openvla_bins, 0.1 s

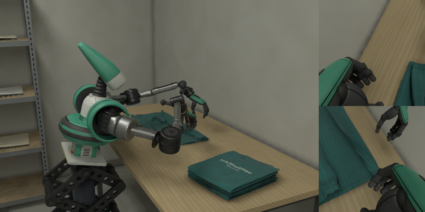R 143 132 1820, 3 96 29, 54 -25 80, 42, tips 15 18 124, 21 75 125, 4 75 125, -13 76 122, -28 78 109. L 250 59 2030, 5 97 25, -95 -3 30, 42, tips 15 -18 125, 21 -75 126, 4 -76 126, -12 -75 122, -28 -78 109. Base. Camera 707, -2 -97 -26

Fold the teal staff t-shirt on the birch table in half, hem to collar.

119 131 133 128 121 126 112 128 128 128 128 128 128 128 128 128 128 128 128 128 128 128 129 136 118 128 134 130 112 128 128 128 128 128 128 128 128 128 128 128 128 128 128 128 128 128 128
